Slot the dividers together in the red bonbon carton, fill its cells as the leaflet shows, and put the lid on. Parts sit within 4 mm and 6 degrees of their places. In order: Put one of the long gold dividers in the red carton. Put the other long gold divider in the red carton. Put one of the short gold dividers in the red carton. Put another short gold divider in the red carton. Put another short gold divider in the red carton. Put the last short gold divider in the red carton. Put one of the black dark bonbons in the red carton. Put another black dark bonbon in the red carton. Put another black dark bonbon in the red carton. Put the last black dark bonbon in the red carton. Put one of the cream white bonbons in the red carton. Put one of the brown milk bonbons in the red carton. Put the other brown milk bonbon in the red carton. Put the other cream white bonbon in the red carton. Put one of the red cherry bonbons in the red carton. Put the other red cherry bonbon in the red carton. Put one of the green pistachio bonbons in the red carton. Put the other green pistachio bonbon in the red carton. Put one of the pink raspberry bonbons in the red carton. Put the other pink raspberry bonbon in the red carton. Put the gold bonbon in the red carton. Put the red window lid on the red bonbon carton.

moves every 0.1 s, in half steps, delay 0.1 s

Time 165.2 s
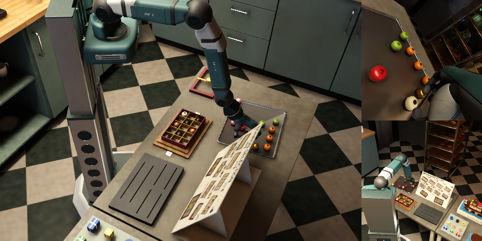C546 R577799510498598480600500490019t517523607i517571608m506543574e520664531

R500528500
R500512500
hold
hold
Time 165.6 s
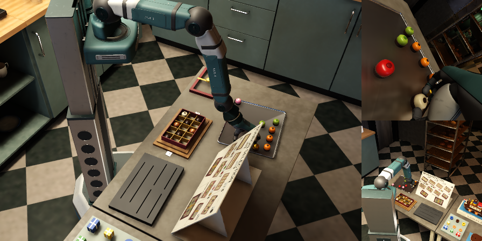C546 R577805510498598480600500490019t517523607i517571608m506543574e520670530

Rt500506500i500494500
R500500500t500507500i500498500
R500500502t500503499i501497499m500500498
Rt501507500i501494500m500500501
R500500500t500506500i500495500m500500501
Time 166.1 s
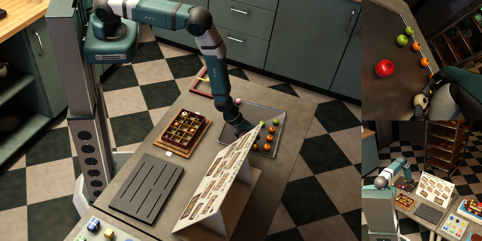C546 R577805510498598480600500490013t517528607i517568608m506543574e520670531

Rt500503500i499500500m500500501
Rt500498498i500498498m500500499
Rt500498498m500500497
Rt500500498i501495498m500500497
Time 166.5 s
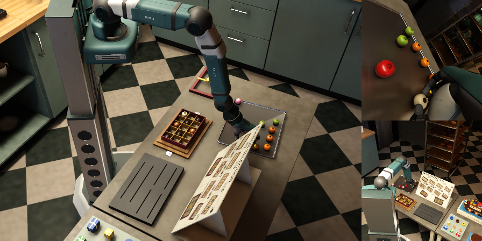C546 R577805510498598480600500490011t517529607i517567608m506543574e520670531

Rt500502499m500500497
Rm500500497
Rm500500497
R500496500m500500497
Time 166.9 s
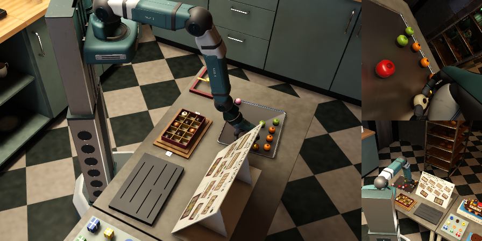C546 R577805510498598480600500490011t517528606i518565607m506543571e520670531

R500482500i500497499m500500497
R498464500
R490438499
R476422500500502500500
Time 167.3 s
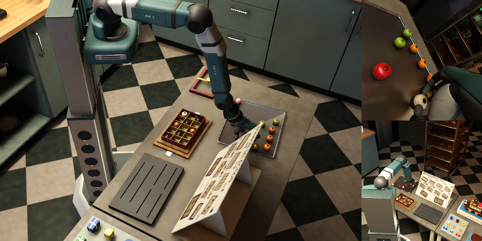C546 R577801510498598480600500490011t517528606i517565608m506544567e520666531

R442440499500504500500
R408472495500508502500
R390492494502510502500
R388498494500512502500
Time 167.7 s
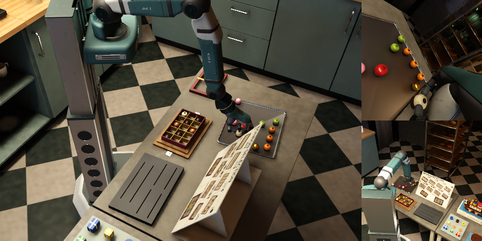C546 R568789510498598480599499488011t517528606i517565608m506543566e517652529

R388498494500512500500
R388500494500514500500
R388500492500514502500
R388498492500516502500
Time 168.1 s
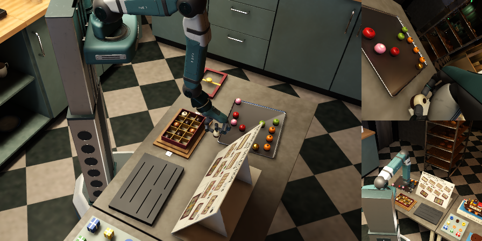C546 R544788509497598480598499479011t517528606i517565608m506543566e513648523

R388500492500518502500
R394502492500518502500
R416508492500516502500
R442516495500512500500
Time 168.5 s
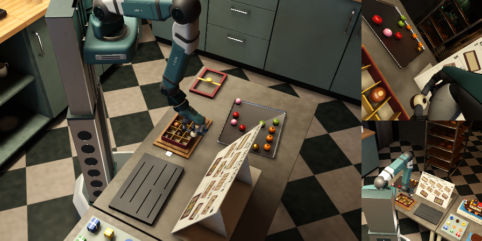C546 R521788508494598481595500468011t517528606i517565608m506543566e508650514

R470522497
R490524499
R498526498
R500526498
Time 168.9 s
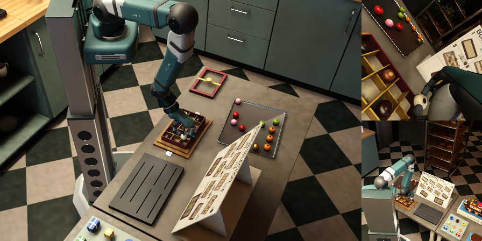C546 R510792508493598482592500461011t517528606i517565608m506543566e507656509

R502522500
R506514501500498500500
R504508502
hold
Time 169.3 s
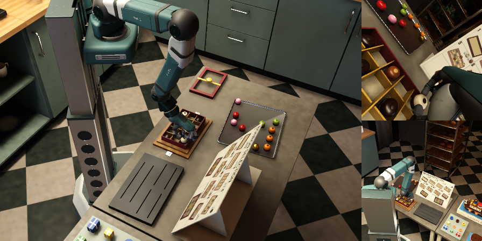C546 R511797507493598481592500462011t517528606i517565608m506543566e507660509

hold
hold
Rt500501500i500498500
Rt501500500i500499500
Rt500498500i500502500
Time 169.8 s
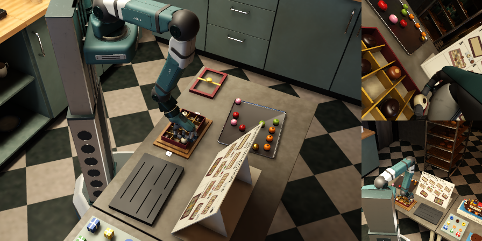C546 R511797508493598481592500462011t517528607i517565608m506543566e508661509

Rt499495501i499505500
Rt499496500m500500501
Rm500500504
Rm500500506
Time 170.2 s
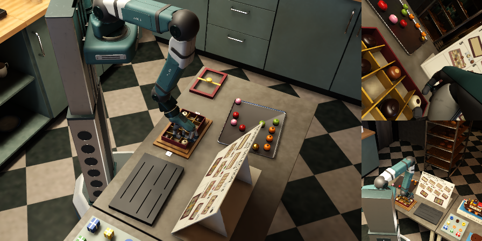C546 R511797508493598481592500462018t517524607i517570608m506543567e508661509

Rm500500506
R500492500
R500478500
R513468509502496500500m500500501
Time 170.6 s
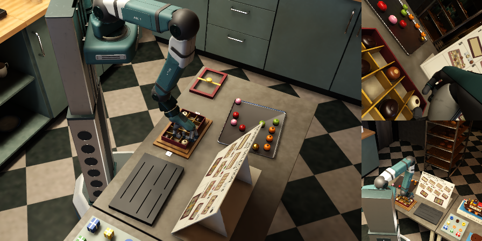C546 R511796507493598481592500462018t517524607i517570608m506543573e507660509

R536466527504490498500
R558474546504486496500
R573490557506484497500
R583498562508482497500
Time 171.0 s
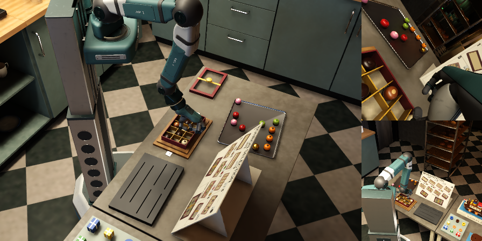C546 R518790513495598483595499468018t517524607i517570608m506543574e510652516

R584502564508482497500
R584502566508484497500
R584500568508486499500
R584500568508488499500
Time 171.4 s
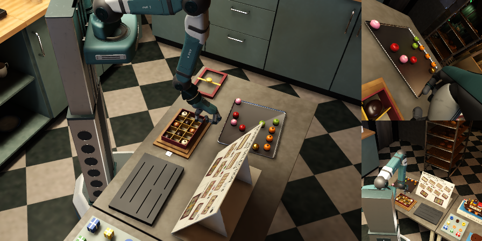C546 R538791528498599489598499481018t517524607i517570608m506543574e517651531

R584500566508490499500
R584502566508490499500
R582502566508492499500
R580504566508494499500
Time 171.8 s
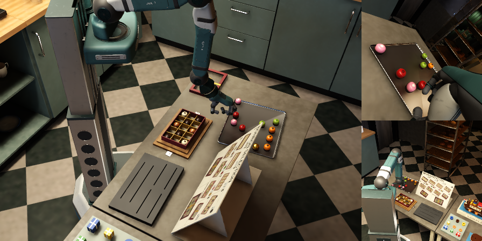C546 R553791540499600494599500488018t517524607i517570608m506543574e521650544

R580506564508494499500
R562516550506496499500
R532528527
R509528509
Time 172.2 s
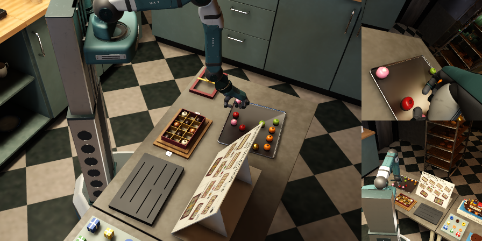C546 R570794553500600499600500492018t517524607i517570608m506543574e523654553

R502516504
R500504502
hold
R498500500500500500500
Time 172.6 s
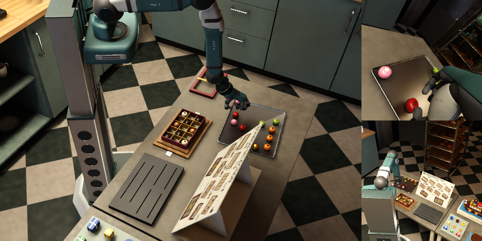C546 R571797554500600500600500492018t517524607i517570608m506543574e524658554

R502508500
R504524498
R504534496
R502536498
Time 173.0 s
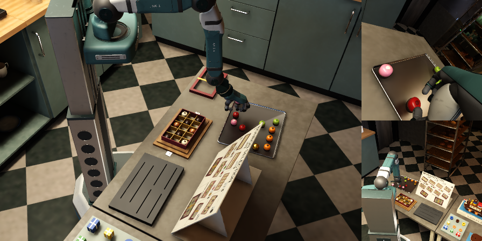C546 R571800554500600500600500492018t517524607i517570608m506543574e524660554

R500526498
R500514500
hold
R500500500
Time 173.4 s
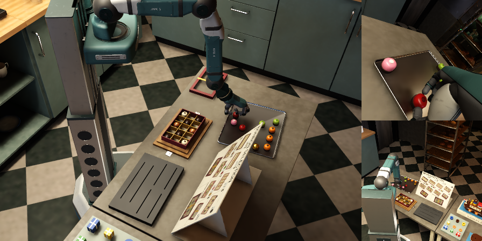C546 R571805554500600500600500492018t517524607i517570608m506543574e525666553

hold
Rt501511500i501494500
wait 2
Rt500496499i500498499
Rt500497498i501496497m500500498
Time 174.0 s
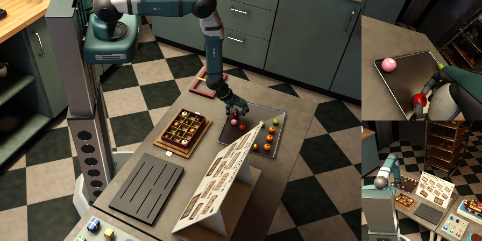C546 R571805554500600500600500492010t517530608i517567609m506543574e525666553

Rm500500497
Rt500501499i500497499m500500497
Rm500500497
Rt500502499m500500497
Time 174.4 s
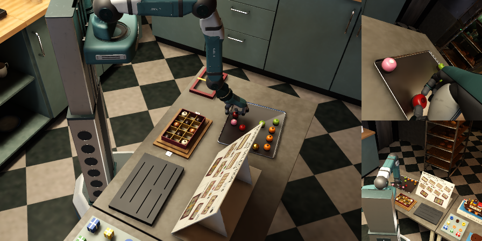C546 R571805554500600500600500492012t517527606i518565607m506543571e525666553

Rt500502499m500500497
R500490500i500497499m500500497
R500474500m500501498
R496452500
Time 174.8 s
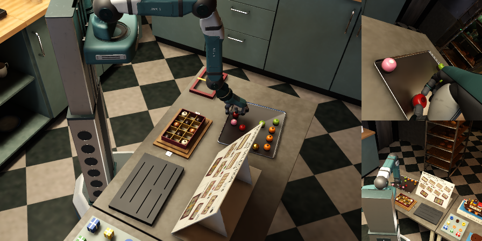C546 R571805554500600500600500492011t517528606i517565608m506543568e525665553

R490428497500502500500
R469430485500504500500
R435456470500508500500
R409482461500512500500
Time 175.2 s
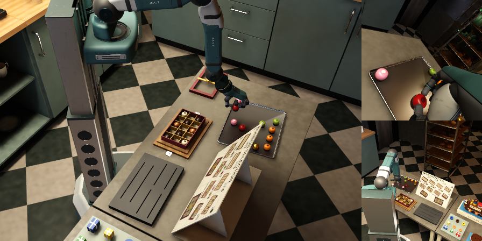C546 R568791552501600500600499491012t518528606i517565608m506544567e523652553

R402494457500514502500
R402498455500516502500
R402498455500516500500
R402498455500518500500
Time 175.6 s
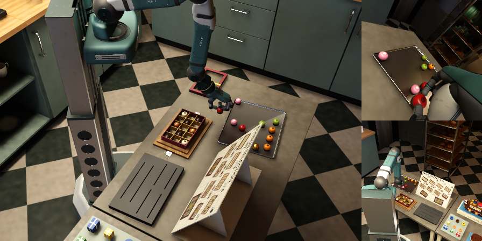C546 R548788544500600500598500481012t518528606i517565608m506544567e520648545

R402502455500520502500
R417506460500518502500
R439512470500514502500
R463518483500508500500
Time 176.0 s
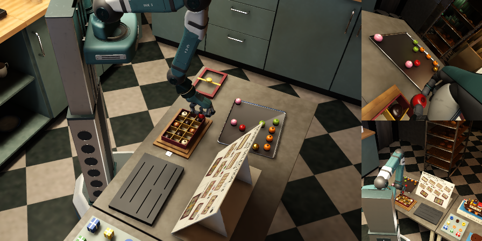C546 R529789535500600500595500468011t518528606i517565608m506544567e518650534

R485522491
R496526496
R500528498
R500524500
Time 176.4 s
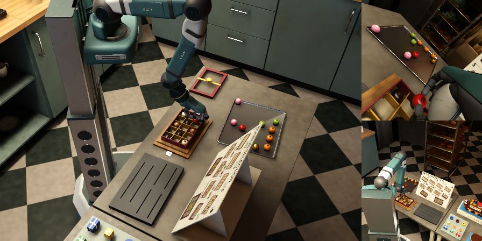C546 R524793532500600500593500464011t518528606i517565608m506544567e518656530

R504518502500498500500
R504512502
R502506502
hold
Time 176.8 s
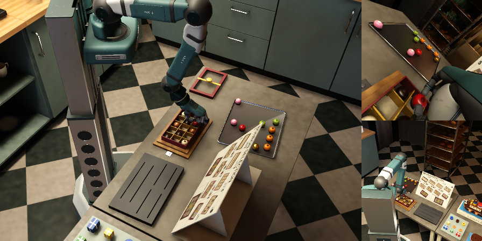C546 R524797533500600500594500465011t518528606i517565608m506544567e519660531

hold
hold
Rt500501500i500499500
Rt500499500i500501500
Rt500496500i500503500
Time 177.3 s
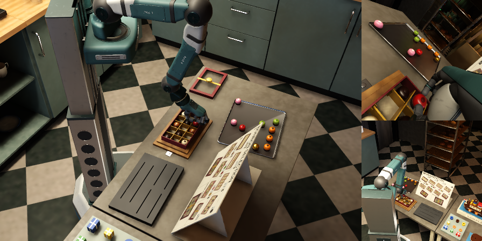C546 R524798533500600500594500465012t518528606i517566608m506544567e519660531

Rt499495501i499505500
Rt499496500m500500502
Rm500499505
Rm500500505
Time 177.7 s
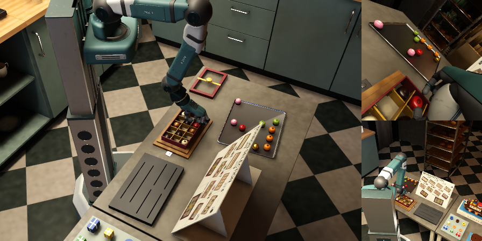C546 R524798533500600500594500465019t517523607i517570608m506544568e519660531

R500498500m500500505
R500486500m500500503
R504472500
R528466501500496500500m500500501
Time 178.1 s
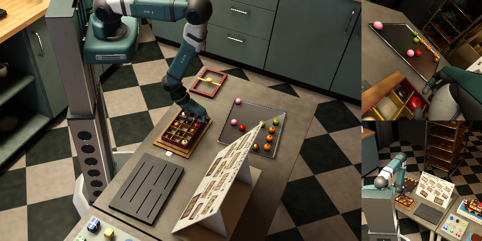C546 R525796533500600500594500465019t517523606i517571608m506544573e519659531

R558468499500494500500
R584482500500492500500
R596494501500492500500
R600500501500492500500
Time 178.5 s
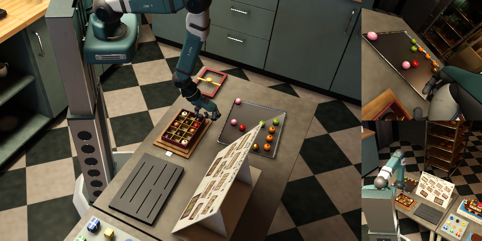C546 R538791533500600500595500470019t517523606i517571608m506544574e519651535

R600500501500492500500
R602502502500492500500
R602502502500494500500
R598506503500494500500
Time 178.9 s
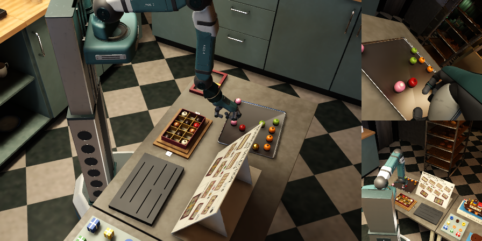C546 R560791533500600500597500475019t517523606i517571608m506544574e520651539

R588512502500494498500
R556522501
R522530500
R504522500
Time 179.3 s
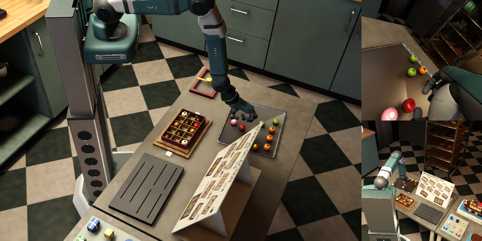C546 R575794534500600500598500478019t517523606i517571608m506544574e522657542

hold
hold
R498500500500500500500
R500502500
R502516498
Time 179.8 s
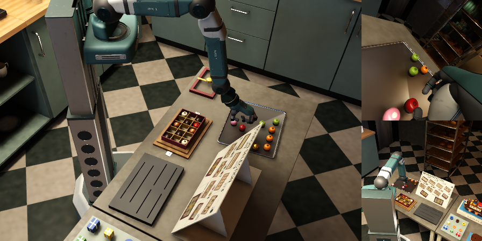C546 R576797534500600500598500478019t517523606i517571608m506544574e523659542

R504532496
R502538496
R500534498
R500520500
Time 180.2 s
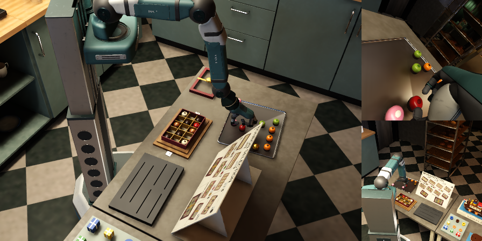C546 R576802533500600500598500478019t517523606i517571608m506544574e523665541

hold
hold
hold
Rt501511500i501489500
Rt500502500i500498499
